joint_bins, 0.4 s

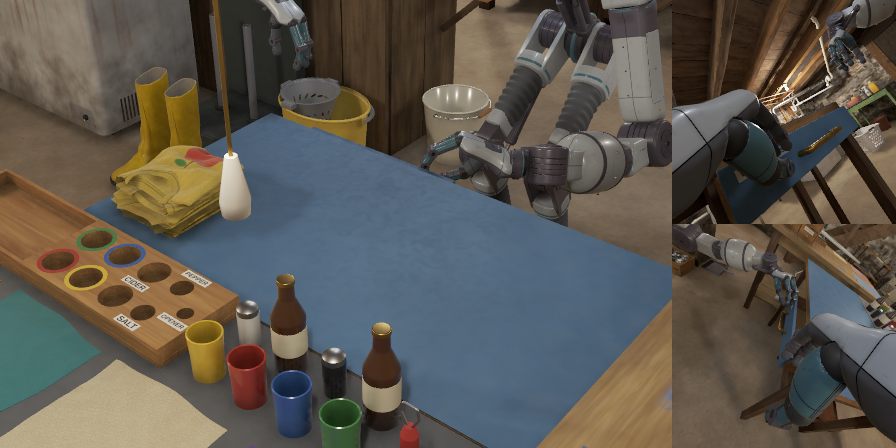R joints 92 66 -46 104 107 -80 -47, 675 -328 887, 0 0 -100, 19 98 0, 79, tips 21 8 153, 30 107 155, 6 107 155. L joints 38 19 -1 109 95 -46 -65, 715 120 739, 53 -64 -56, -35 43 -83, 14, tips 21 -41 153, 30 -75 155, 6 -75 155. Torso joints 292. Base. Camera 2213 1158 1805, -63 -55 -55, -65 76 -3

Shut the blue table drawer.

128 128 128 128 128 128 128 169 128 128 128 128 128 128 128 128 128 131 128 127 125 128 128 128 33 128 128 128 128 128 128 127 128 128 128 128 128 128
